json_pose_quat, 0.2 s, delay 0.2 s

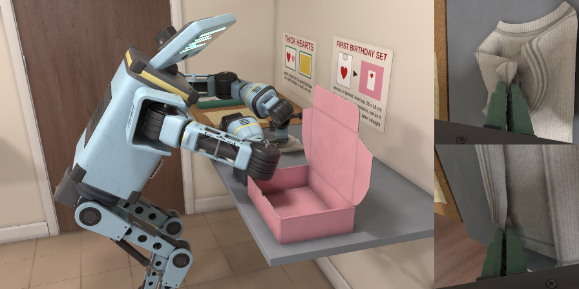R 359 41 25, 2 73 -68, 0 -68 -73, 2. L 586 -6 48, 27 62 -74, -20 -71 -67, 4. Base. Camera -31 -1507 672, 21 90 -37, 97 -24 -4
{"right": {"position": [0.359, 0.041, 0.025], "rotation": [0.398, -0.917, 0.002, -0.009], "gripper": 0.002}, "left": {"position": [0.586, -0.006, 0.048], "rotation": [0.349, -0.921, 0.146, -0.092], "gripper": 0.004}, "base": [0.000, 0.000, 0.000]}

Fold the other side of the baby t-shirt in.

{"right": {"position": [0.359, 0.036, 0.024], "gripper": 0.017}, "left": {"position": [0.574, -0.015, 0.043], "rotation": [0.346, -0.920, 0.162, -0.083], "gripper": 0.011}}
